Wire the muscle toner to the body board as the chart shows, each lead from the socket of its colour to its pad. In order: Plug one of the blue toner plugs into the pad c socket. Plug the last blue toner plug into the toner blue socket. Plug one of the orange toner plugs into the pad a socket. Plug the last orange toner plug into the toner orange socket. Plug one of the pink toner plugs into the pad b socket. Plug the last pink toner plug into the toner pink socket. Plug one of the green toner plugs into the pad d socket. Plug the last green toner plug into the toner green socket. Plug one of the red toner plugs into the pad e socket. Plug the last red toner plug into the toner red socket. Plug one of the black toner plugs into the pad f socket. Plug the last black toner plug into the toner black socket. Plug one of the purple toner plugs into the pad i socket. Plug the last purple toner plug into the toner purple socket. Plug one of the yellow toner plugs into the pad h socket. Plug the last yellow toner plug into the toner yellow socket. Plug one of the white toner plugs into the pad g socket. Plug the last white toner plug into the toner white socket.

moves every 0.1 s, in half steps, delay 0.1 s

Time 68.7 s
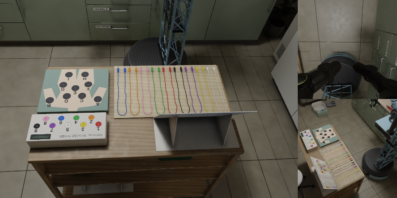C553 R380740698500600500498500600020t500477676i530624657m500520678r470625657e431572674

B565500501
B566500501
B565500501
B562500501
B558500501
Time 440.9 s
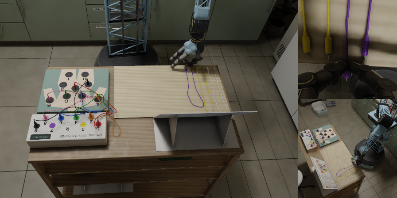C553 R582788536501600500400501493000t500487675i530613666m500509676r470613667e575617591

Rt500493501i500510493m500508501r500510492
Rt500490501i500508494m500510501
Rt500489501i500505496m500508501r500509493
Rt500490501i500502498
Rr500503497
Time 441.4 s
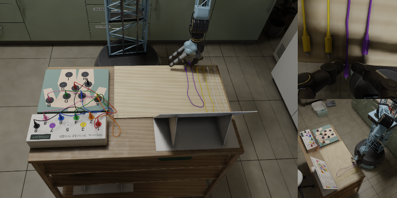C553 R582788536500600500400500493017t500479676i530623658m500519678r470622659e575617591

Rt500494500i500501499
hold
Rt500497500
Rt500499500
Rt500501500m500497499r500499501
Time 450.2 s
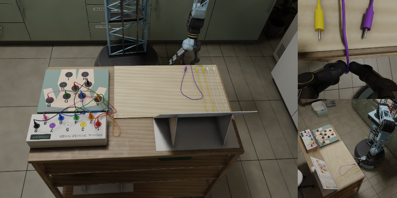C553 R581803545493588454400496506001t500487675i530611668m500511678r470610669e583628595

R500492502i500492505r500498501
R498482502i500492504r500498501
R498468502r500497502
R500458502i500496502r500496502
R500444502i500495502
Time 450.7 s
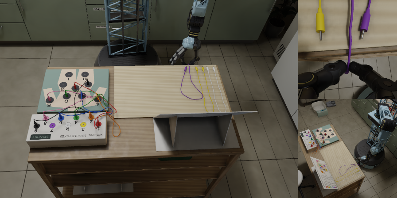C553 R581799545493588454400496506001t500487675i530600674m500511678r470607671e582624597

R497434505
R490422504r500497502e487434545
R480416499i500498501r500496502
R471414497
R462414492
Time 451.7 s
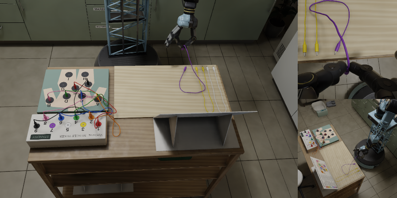C553 R565758543494588453400496506001t500487676i530595676m500511678r470598675e562586609

R413462478496500501500e433464472
R411478478496500501500e440476467
R413488478494500501500
R413494476494498501500
R413498476494498501500
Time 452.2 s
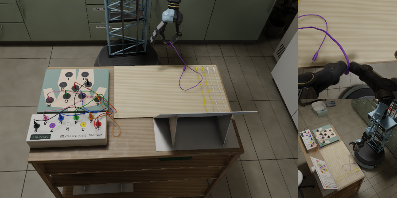C553 R542749537494586450400496505001t500487676i530595676m500511678r470597676e543577600

R409502478496500499500
R407502477494498499500
R400500474494498499500e423502450
R397500474494498499500e422504454
R397500474494498499500
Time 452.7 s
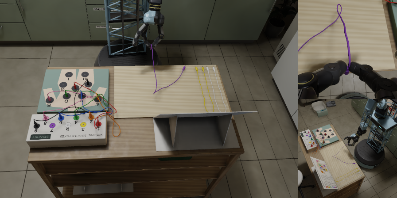C553 R514749529495583444400496504001t500487675i530594676m500511678r470597676e518577583

R394502473494498499500
R395502475494498499500
R395500475492498499500
R396498472492498499500e417510473
R396500472494498499500e420512479
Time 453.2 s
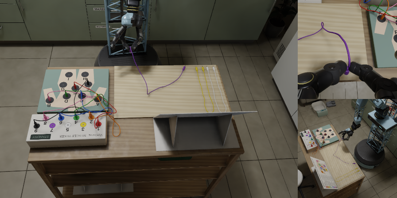C553 R488749523496580440400497502001t500487675i530594676m500511678r470597676e498579575

R395502475494498499500
R395500475492498499500
R394500473492498501500
R396500472494498501500
R397500474494498499500e418516497
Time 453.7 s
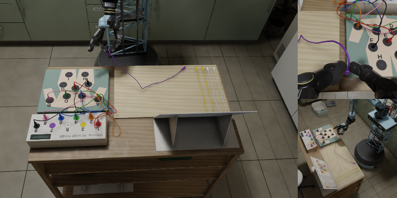C553 R459749516498576434400497500001t500487675i530594676m500511678r470597676e474582571

R395500475492498499500e421518499
R395500475492498499500e421520501
R397502474494498499500
R400506474494498499500
R409512476494500499500
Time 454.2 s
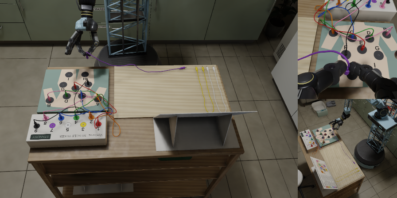C553 R431749509500571430400497498001t500487675i530594676m500511678r470597676e452587571

R422520480494500501500
R432530483e453542485
R443538487498500500500e461546482
R458542489e467548481
R468542493498500500500e472544480
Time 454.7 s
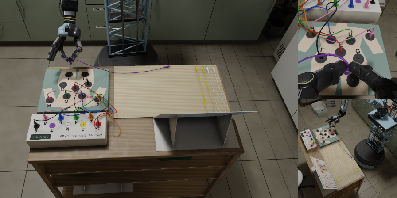C553 R410756503500569427400497497001t500487675i530594676m500511678r470597676e437597569

R479536495e481540481
R485532496
R491522497
R494512499
R498506500
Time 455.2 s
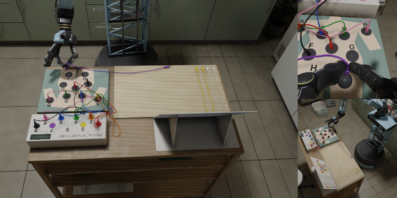C553 R404765502501568427400497497001t500487675i530594676m500511678r470597676e431607565

hold
hold
hold
R501506504
R501512508
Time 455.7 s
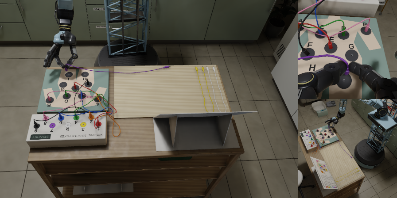C553 R404766502500568427400497497001t500487675i530594676m500511678r470597676e431607565

R502520512498498498500
R502526514
R502526510
R503522504498500500500
R502518502
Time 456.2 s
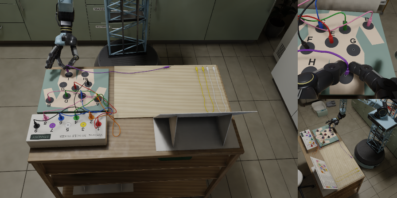C553 R404772504501567426400498496001t500487675i530594676m500511678r470597676e428614563

R500516502
R500512502
R500506500
R500504500
hold
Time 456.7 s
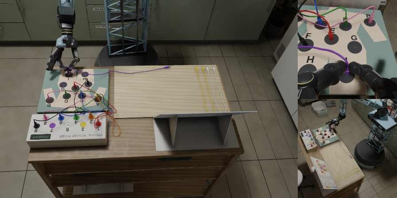C553 R404775505501567425400498496001t500487675i530594676m500511678r470597676e427616562

hold
hold
hold
R500502502
R502504502
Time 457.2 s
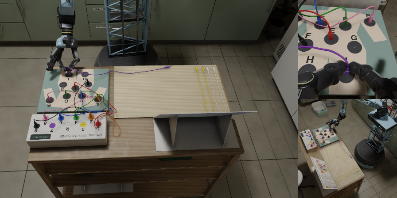C553 R404776505501567425400498496001t500487675i530594676m500511678r470597676e427616562

R502508502
R500514502500502500500
R500518502
R500518500e506516489
R500522500e506520487
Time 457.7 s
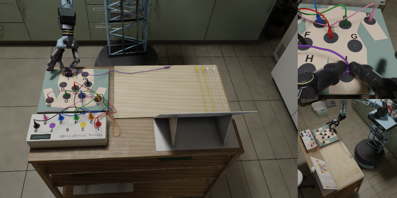C553 R404777505501566425400497497001t500487675i530594676m500511678r470597676e427618561

R502524500e500518490
R500518500502500502500e499514494
R500520502
hold
R500520502
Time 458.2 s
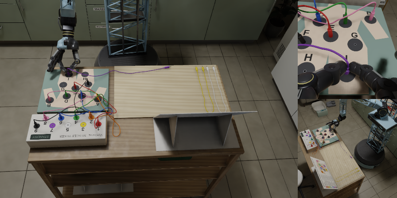C553 R404779505500566425400496497001t500488675i530594676m500512678r470597676e427620560

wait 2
R500510502
R500502502
R500502500t500503499i500508496m500492497r500507496
Rt500496500i500517491m500502499r500519488
Rt500491500i500523486m500508500r500521487
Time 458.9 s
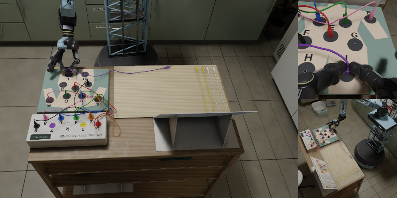C553 R404778505500567426400497497001t500487675i530598675m500512678r470600674e428619560

Rt500490500i500520486m500509500r500516489
Rt500491501i500515489m500509501r500512490
R500498500t500496501i500509492m500504501r500506495
Rt500499500i500505496m500501500r500505496
Rr500505496
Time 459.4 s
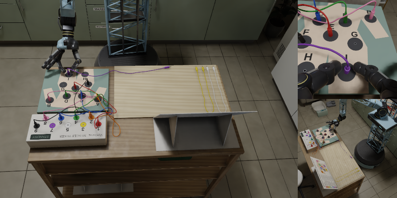C553 R404779505500567426400497497021t500477676i530623659m500521678r470619662e427619560

Rm500499500r500504496
hold
Rr500503497
Rr500505496
R500500502r500503497
R501494508r500503497
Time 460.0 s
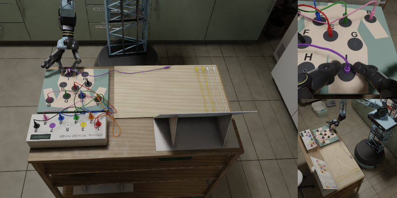C553 R404779505500567426400497497020t500477676i530625657m500521678r470623658e427619560

R500484514r500501499
R502470524
R505456530
R508438523
R513424516e524428535
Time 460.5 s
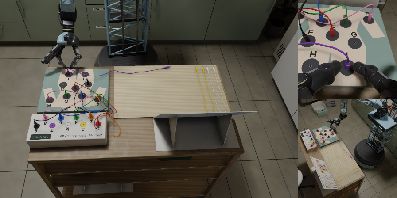C553 R405771510500567426400497497020t500477676i530625657m500521678r470625657e429609565

R518416509e530422538
R519418505e531424542
R512436502e524442535
R506460501e514464524
R502482500e506484511
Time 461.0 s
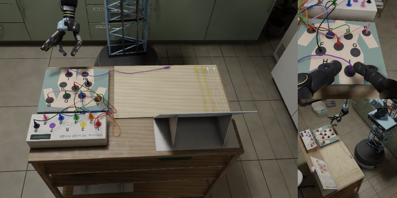C553 R409752512500567426400497497020t500477676i530625657m500521678r470625657e435593573

R500494498
hold
R500500500
hold
Rt500490504m500510503
Rt500470507m500532506
Rt500444504m500553503
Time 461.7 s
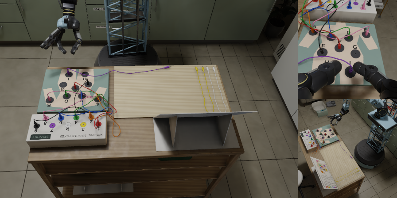C553 R409749512500567426400497497028t500474677i530625657m500525680r470625657e436591575

Rt500439498m500554498
Rt500457495m500542494
hold
Rt500488495
hold
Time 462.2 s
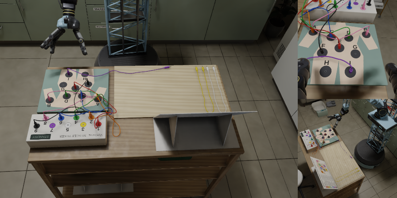C553 R409749512500567426400497497152t500413678i530625657m500589679r470625657e436591575

R502500500t500497498m500500499
R508500501502502498500t500503499m500496500
R519500503502504498500t500508500m500492500
R531498505504508499500t500510500m500490500
R543498505508512499500t500510499m500489499
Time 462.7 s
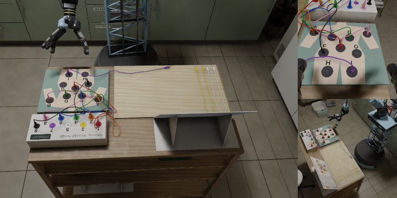C553 R411749512500568426400498498150t500412676i530625657m500585679r470625657e437591575

R558498505510516498500t500509499m500490499
R568498507512518496500t500507499m500490499
R580498507513520496500t500506500m500490500e588474494
R588498508515524495500t500506500m500489500e604474493
R593498509516524497500t500507500m500488501
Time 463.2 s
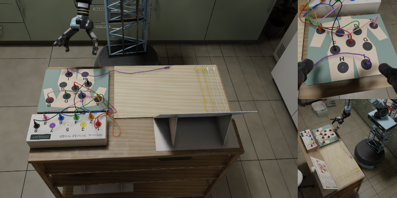C553 R427749514492574434401501513120t500425676i530625657m500569678r470625657e454585573

R589498510516524497500t500508499m500488500
R583498509515522495500t500508500m500488500e589478510
R580498507513522496500t500508500m500488500e587482512
R576498506514520498500t500509500m500488495e593486511
R572498506514518498500t500509500m500488490e593490511
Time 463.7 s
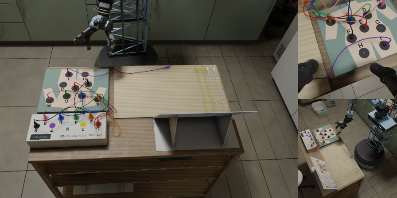C553 R452749517481584449407502537090t500436676i530625657m500550678r470625657e484578574

R568498505512518496500t500510500m500489486e593494513
R568500505512518496500t500510500m500490487e596500515
R570502505513518496500t500510499m500490491e592502515
R570504505512520496500t500510495m500490496e585506514
R564508506512520496500t500510490m500491499e581510513
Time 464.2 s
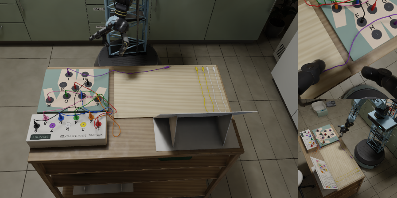C553 R471749519477590462415501553059t500449676i530625657m500532661r470625657e508578578

R564510506511518494500t500511485e585516514
R570514507509518492500t500510486m500495500e594522517
R576518508509520490500t500510491m500496500e600530518
R578522507510522488500t500508496e596534517
R576524508510524488500t500507499e583534513
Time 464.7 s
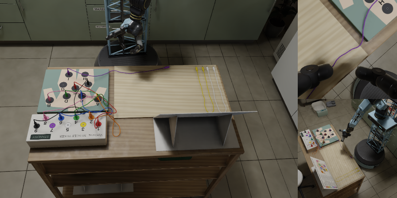C553 R488753521478594473425501567035t500465659i530625657m500523660r470625657e527582581

R574526508508524489500t500506500e571534511
R574526508508522489500t500506501e558532511
R574528508508522489500t500505500e552532508
R574526508508522487500t500500499m500499499e546530507
R576526508508522487500t500501499i500497502m500496498r500497503e537528504
